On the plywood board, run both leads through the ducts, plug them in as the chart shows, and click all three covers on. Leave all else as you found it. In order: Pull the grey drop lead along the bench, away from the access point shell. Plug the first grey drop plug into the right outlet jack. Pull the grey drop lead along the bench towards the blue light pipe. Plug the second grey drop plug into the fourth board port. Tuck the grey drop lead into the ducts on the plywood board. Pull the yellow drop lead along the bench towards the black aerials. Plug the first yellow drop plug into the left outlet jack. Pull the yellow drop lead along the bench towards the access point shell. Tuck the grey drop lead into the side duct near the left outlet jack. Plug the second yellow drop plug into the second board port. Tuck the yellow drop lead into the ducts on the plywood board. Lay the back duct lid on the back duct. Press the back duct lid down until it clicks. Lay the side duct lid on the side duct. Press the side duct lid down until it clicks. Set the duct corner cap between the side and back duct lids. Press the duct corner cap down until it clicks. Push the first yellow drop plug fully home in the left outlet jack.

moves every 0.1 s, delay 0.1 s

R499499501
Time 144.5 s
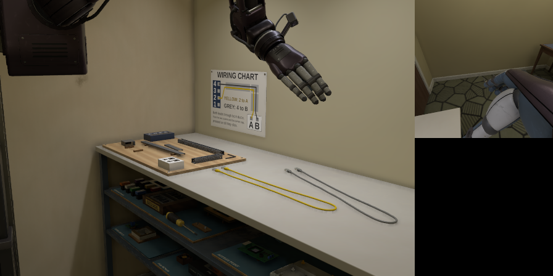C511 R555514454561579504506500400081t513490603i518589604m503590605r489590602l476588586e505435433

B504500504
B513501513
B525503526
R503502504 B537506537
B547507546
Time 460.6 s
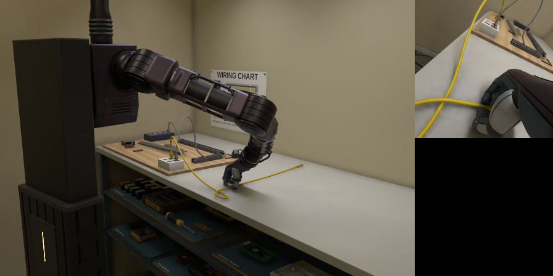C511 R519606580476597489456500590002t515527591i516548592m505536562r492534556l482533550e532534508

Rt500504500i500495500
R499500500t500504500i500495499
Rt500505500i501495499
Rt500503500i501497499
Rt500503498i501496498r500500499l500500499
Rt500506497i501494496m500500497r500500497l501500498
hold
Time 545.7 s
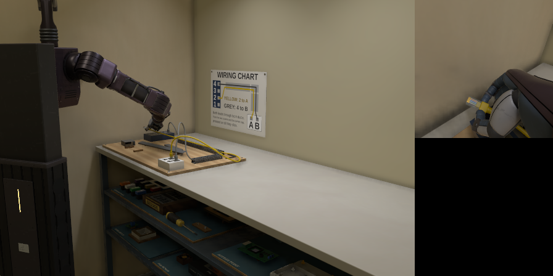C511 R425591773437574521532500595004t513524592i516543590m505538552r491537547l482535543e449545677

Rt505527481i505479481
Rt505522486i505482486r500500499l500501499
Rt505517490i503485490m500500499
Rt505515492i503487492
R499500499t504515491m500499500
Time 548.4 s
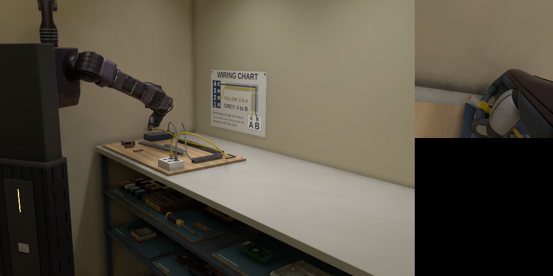C511 R427591771465593493477498597004t515525591i516545592m505538552r491537546l481536542e445540687

R499498498504488487500
R500497499506490486500e507493497
R500497499508492485500
R501497498508494484500
R500497498508494484500
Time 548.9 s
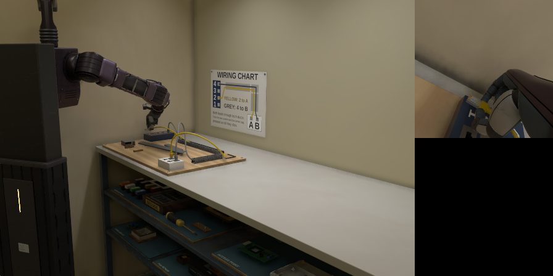C511 R428591770493600498456499590004t515525591i516545592m505538552r491537546l481536542e447537686

R500497499509494485500t501517490i503485489r500500501l501499501
R500497499509494485500t502520488i504482487
R501497498509495484500t501516491i503486490
R501497498510496484500t502517490i503485489
R501497499510497485500r500500499
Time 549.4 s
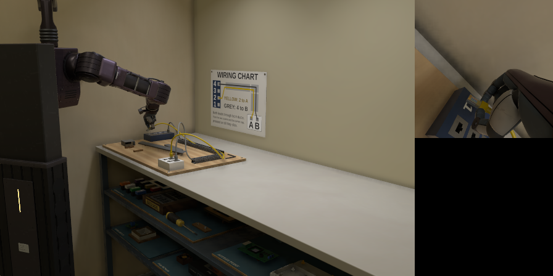C511 R430590770521597515447499585004t515525591i516545592m505538552r491536547l482535543e451535682

R501498498510498484500t502516491i503485490
R502498498510498484500t501515492i503486491
R503497499511499485500
R503497499511499485500t501515491
R503497498511499484500
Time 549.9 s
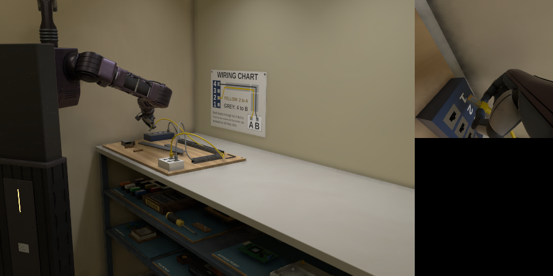C511 R432588770543585531444498583004t515525591i516545592m505538552r491536547l482535543e453538678

R503498498511499484500
R503498499511499484500
R503498499510499483500
R503499499506501482500e495508499
R504500498503503482500
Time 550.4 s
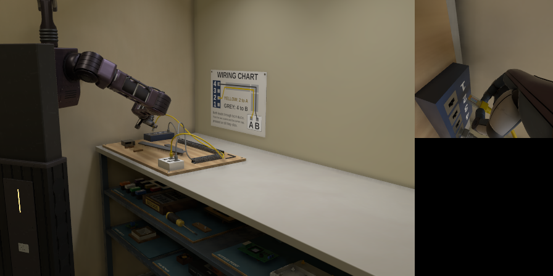C511 R435587770566559547442500581004t515525591i516545592m505538552r491536547l482535543e451545673

R505500498500504481500t502517491i504484489
R505501498498504481500t501515491i503486490
R506500499498504481500t501517490i503485489
R505501498498504483500t501515491i503486490
R503501498499503489500
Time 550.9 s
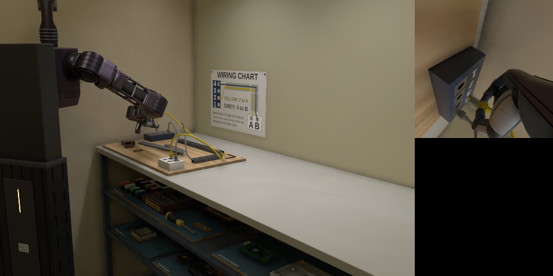C511 R439586769583536543449517585004t514525591i516545592m505538552r491536547l482535543e448548676

Rt502515492
hold
hold
hold
hold
R501503502500497499500
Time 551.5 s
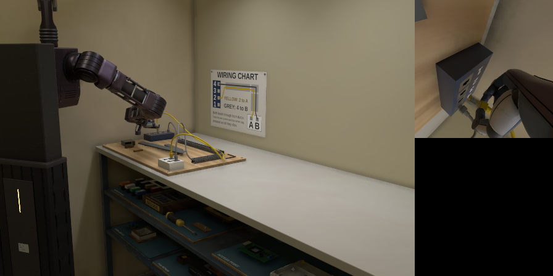C511 R440587769587528540453522586004t515525591i516545592m505538552r491536547l482535543e446549677

R502507504500494498500
R502506502500495498500
hold
hold
R498499500
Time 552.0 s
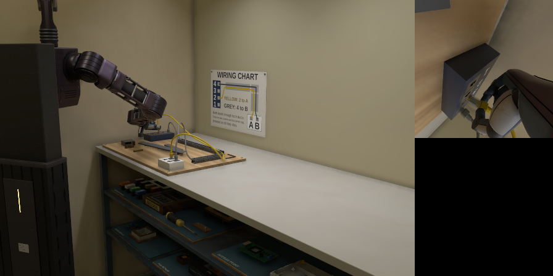C511 R441589770585527545449523583004t515525591i516545592m505538552r491536547l482535543e447549677

hold
hold
hold
R498499500
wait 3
R499500500
R499501500
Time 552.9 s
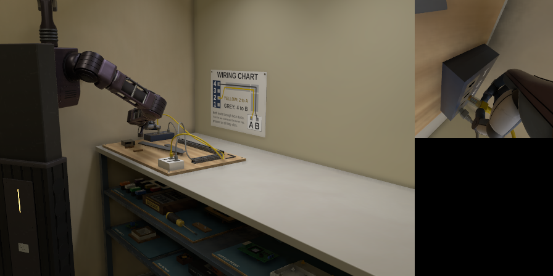C511 R441589770585527545449523583004t515525591i516545592m505538552r491536547l482535543e446549677

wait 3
R499500499
R499501499
hold
hold
R497500499501499498500t502519488i504482486
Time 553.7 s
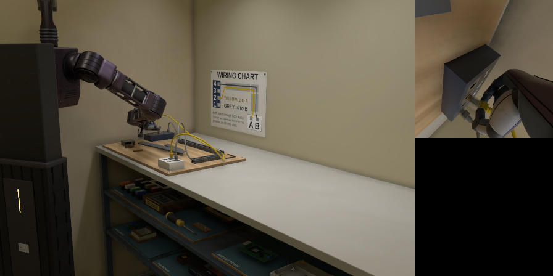C511 R441589770585527545449523583004t514525591i516545592m505538552r491536547l482535543e446549677

R496500498502499497500t501516491i503484489
R496501497502499497500t502519488i504482486
R496501497501499498500t502519489i504482487
R496501498499500500500t502516491i503484489
R497500499498500502500t502519489i504482486
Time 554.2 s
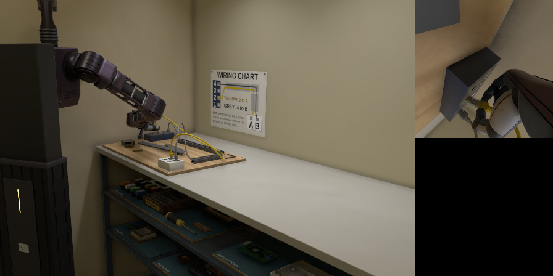C511 R440589770585523547448523583003t514526591i516545592m505538552r491536547l482535543e446550676

R498500499498501503500t503521487i505479483
R498500499498501504500i505480483
R497500499497501504500t503517491i504483488m500500499l500501499
R497499499497501504500t502514492i503485489
R497499499497501505500t503516491i504484488m500499500
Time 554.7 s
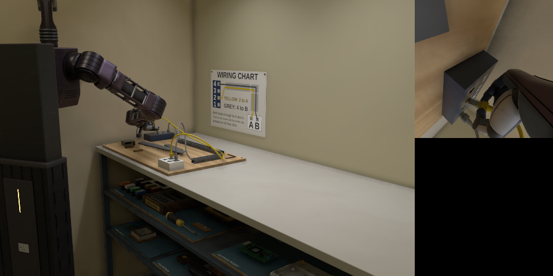C511 R439590769584529545448523582003t514526591i516545592m505538552r491536547l482535542e446550676

R497499499497501505500t502514492i503485489m500500501l500500501
R497499499498501503500t502516491i503484489
Rt503519489i504481486
Rt504522486i505479483
Rt504524484i505477480
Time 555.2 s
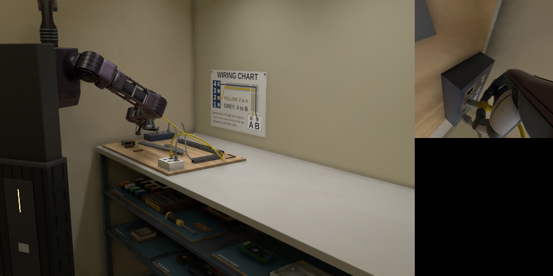C511 R438590769583536542448523582003t514526591i516545593m505538552r491536546l481536543e447549677

Rt505528480i507475476
R497499500t505530477i507473472
R497500501
R496500502
R495500502
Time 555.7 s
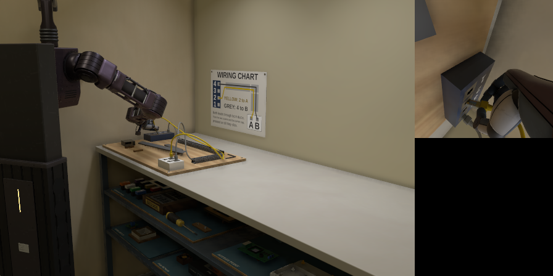C511 R438590769583536542448523582003t513527591i516545592m505538553r491537547l481536543e447549677

hold
hold
hold
R497499500505500503500
R499499498510500506500e504504490
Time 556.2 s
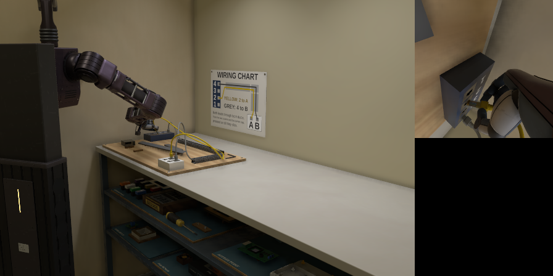C511 R438590769583536542448524582002t512527591i516545592m505538553r491537547l481536543e446549677

R499499497512500508500
R499499497512499509500
R500499497511498510500
R500499497509496509500
R499499498505497506500
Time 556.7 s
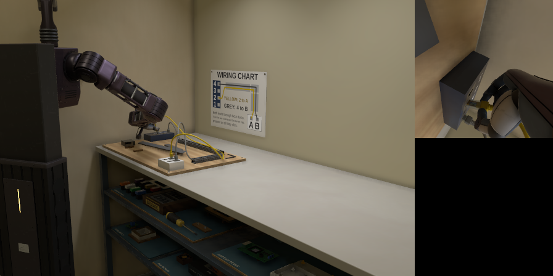C511 R439590768578539550446501584002t512527591i516545593m505538553r491537547l481536543e448552671

hold
hold
hold
hold
hold
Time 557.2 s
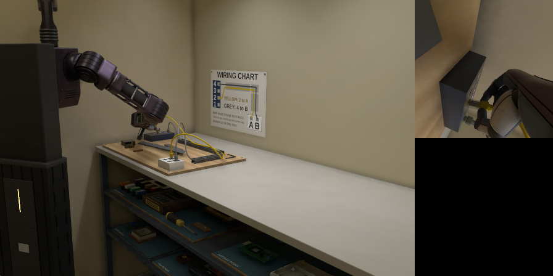C511 R439590768574541553444494583002t512527591i516546593m505538553r491537547l481536543e449552669

hold
hold
R498499500498499503500
R499499501496498507500
R499499501496501508500
R499499501496504507500
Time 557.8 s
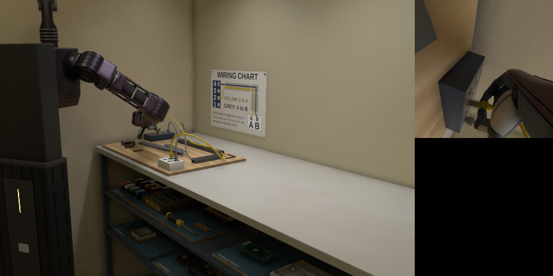C511 R440590768571546553443494582002t512527591i516546593m505538553r491537547l481536543e450551669

R499499501496506506500
R499499501496506506500
R499500501496502505500
R499500501497496505500
R499500500498493505500
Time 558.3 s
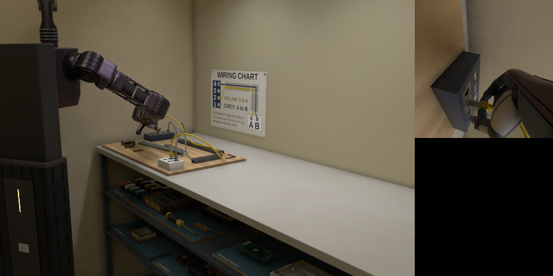C511 R440590769570556544450494587002t512527591i516545592m505538553r491537547l481536543e450549671

R499499500499493505500
R499500500499498504500
R499500501498504503500
R499500501499506502500
R499501500500505501500
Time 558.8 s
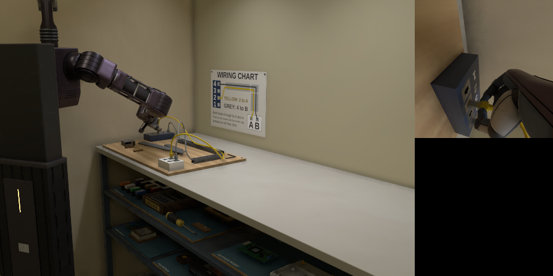C511 R441591769562564546446493584002t512527591i516546592m505538553r491537547l481536543e452546671

R499501500500501500500
R498502500500498500500
hold
hold
hold
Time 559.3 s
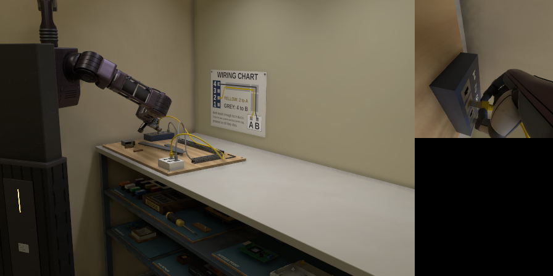C511 R441591769562564545447492585002t511528591i516546592m505538553r491537547l481536543e452546671

R498502498
R498503497
hold
hold
hold
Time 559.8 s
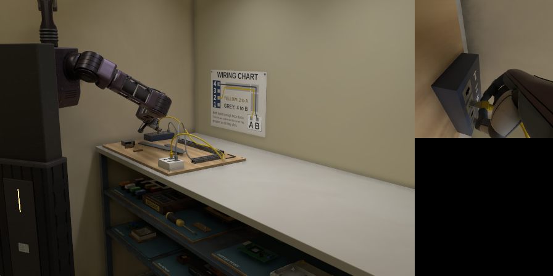C511 R441591769562564545447492585002t511528591i516546592m505538553r491537547l481536543e452547671

R498502498
R498503497
hold
hold
hold
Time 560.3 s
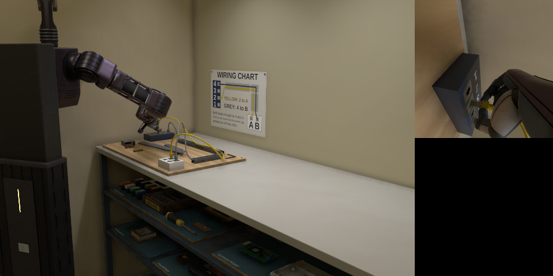C511 R441591769562564545447492585002t511528591i516546592m505538553r491537547l481536543e452547670

hold
R498503497
R497504497
hold
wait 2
R498502498
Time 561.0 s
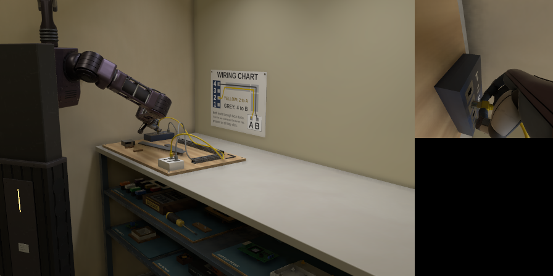C511 R440592768562564545447492585002t511528591i516546593m505538553r491537547l481536543e452547670

R499503498
hold
hold
R499503498
R499504498
hold
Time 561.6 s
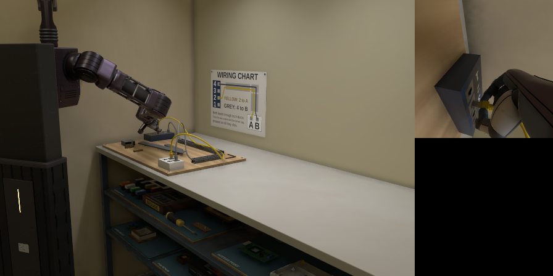C511 R441592768562564545447492585002t511528590i516546593m505538553r491537547l481536543e452547670

hold
R500504499
R500504500
R500504500
hold
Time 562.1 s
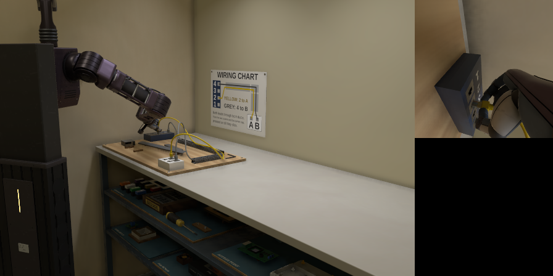C511 R441592769562564545447492585002t511528590i516547592m505538553r491537547l481536543e452547670

hold
R500502500
R500500500
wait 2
Rt507526480i507473476m500499501r500499501l500499500
Rt505517490i503484488m500499504l500500501
Rt504503498i500501497m500499507r500497505l501497504
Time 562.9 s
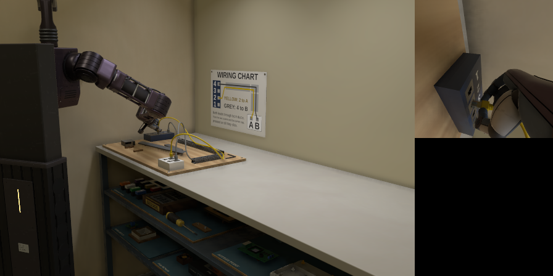C511 R441592769562564545447492585002t511528590i516546592m505538553r491536547l481535543e452547671

Rt503497500i499507499m500500505r500498508l501498506
Rt503497500i499508499m500500505r500499508l501498506
Rt503497500i499507500m500500505r500500507
Ri499503500m500499503
Rt501500500i500500501m500500502r500500504
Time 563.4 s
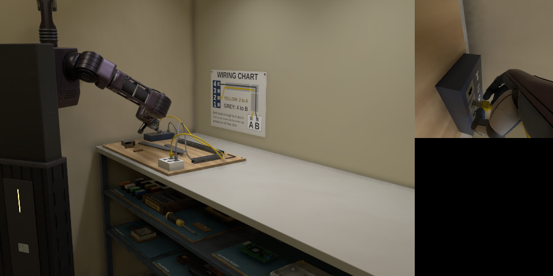C511 R441592768562564545447492585008t515525590i515554591m505537561r492533554l482533550e452547670

Rt499501500m500500502r500501503
hold
Ri500499500
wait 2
R500496501501498493500
R499492500503496486500r500501501
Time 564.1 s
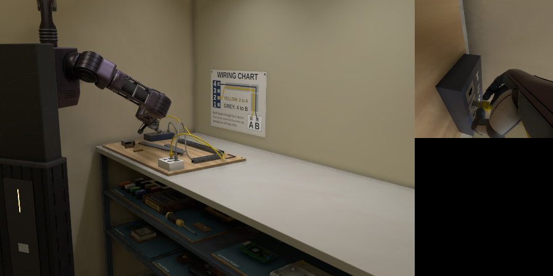C511 R440592768563563545447492584008t514525590i515554592m505536562r492533556l482533550e452547670

R498489500505496483500
R498490499505496484500r500501500e500500499
R498494498503497490500m500500499r500500499
R499497499501499496500
hold
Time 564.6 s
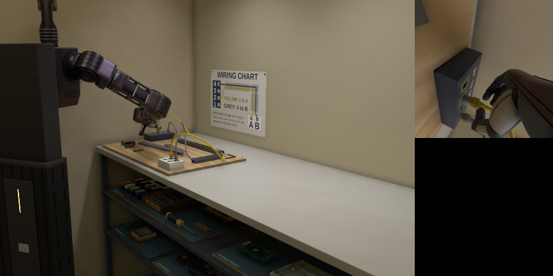C511 R440587768572544553441500580008t514525590i515554592m505536563r492534557l482533550e452547669

Rr500500499
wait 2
Rt500504500i501495500
hold
Ri500494500
Rt500502500i500494500
Rt500502500i500495500
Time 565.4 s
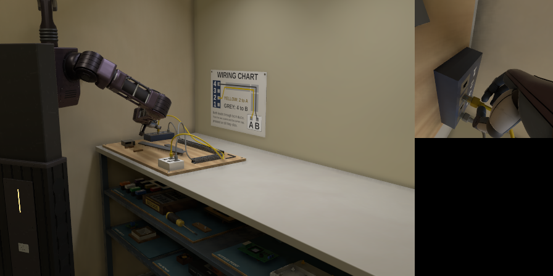C511 R440587768572544553441500581002t514529590i515549592m505536562r492534556l482533550e452547669

Rt500502500i501494499
Rt500499500i500498499
Rt501510493i502489492m500500499r500500498l500500499
Rt503521485i505481483m500500497l501500498
Rt503521486r500500497
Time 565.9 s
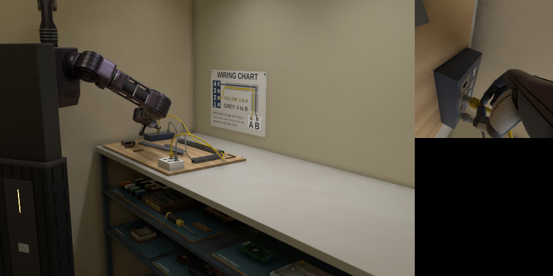C511 R440587768572544553441500581000t515529591i516545592m505536562r492534556l482533550e452547669

R500500499t503522486i504480484m500500497l501500498
Rt504522485i505479483m500500497r500500498l500500498
Rr500500498l500500498
Rm500500497r500500498l500500498
Rt504522484r500500498l501501498
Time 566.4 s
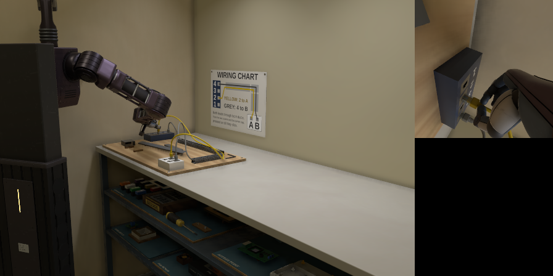C511 R440587768572544553441500581000t514530591i516545593m506536557r492534552l482533546e452548669

Rt504524483i506478481m500500497r500500498
Rt504525481i506476478r500500498l500501498
Rt505526480m500501498r500500498
Rt505526479i507475476r500501498
Rl500501499
Rt505527478i507474475
R499501500
R499502500t505528476i507474473r499501499
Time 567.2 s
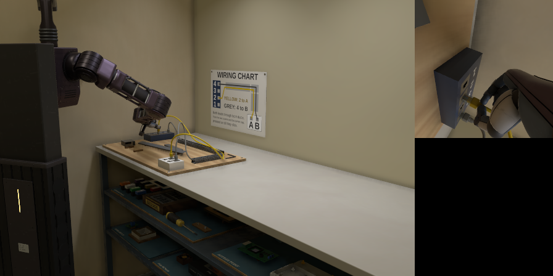C511 R440587768572544553441500581000t514531591i515545593m506537553r492535548l482535543e452548669

R499503499
Rt506528475i508473471
hold
hold
R499504500
R499505500
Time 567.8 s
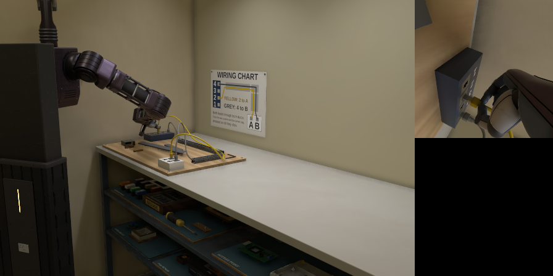C511 R441587768573544553441500581000t514532591i515547593m506537553r491536547l482535543e452548669

hold
R499505500
hold
hold
hold
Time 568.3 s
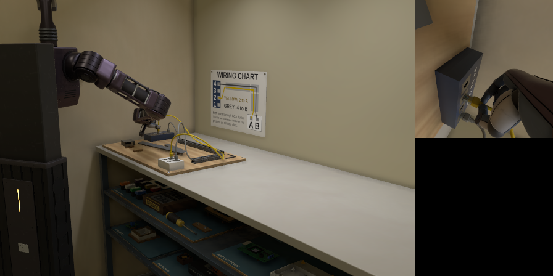C511 R440588768573544553441500581000t514533591i515547593m506537553r491536547l482535543e452548669

R499506499
R499508499
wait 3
R499508499
R499510498
hold
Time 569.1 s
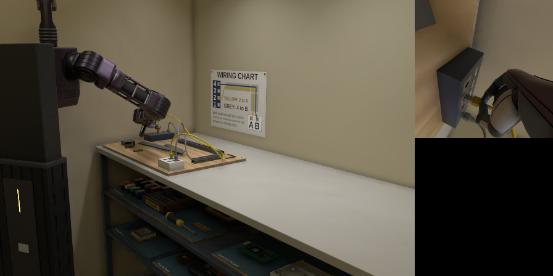C511 R441588768573543554441499581000t513534590i515549593m506537553r491536547l482535543e452548669

hold
Rt507524478i509469470
hold
hold
R498510499
R498512499
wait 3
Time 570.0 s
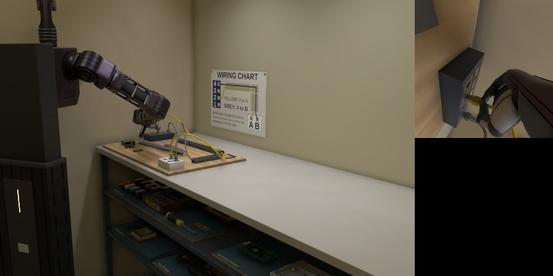C511 R441588767573543554441499581000t513535589i515550594m506537553r491536547l482535543e451549669

R499513499
R499514499
R499515499
hold
hold
R500515499
hold
hold
R501514500
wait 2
